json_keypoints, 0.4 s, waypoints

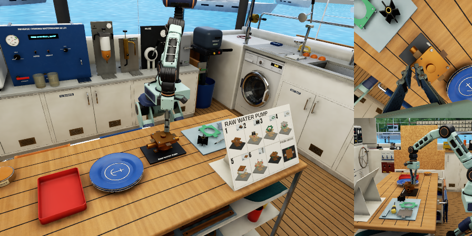R 502 -217 116, 1 0 -100, 87 -50 1, 13. Base. Camera 1385 -662 745, -75 43 -50, 47 88 5
{"arm": {"points": [500.9, -217.0, 235.8, 487.4, -209.0, 115.7, 515.8, -225.3, 115.9]}, "base": [0.0, 0.0, 0.000]}

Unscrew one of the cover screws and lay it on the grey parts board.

{"arm": {"points": [500.4, -216.6, 233.8, 499.7, -200.7, 113.8, 502.5, -233.4, 113.9]}, "base": [-0.1, 0.1, 0.000]}
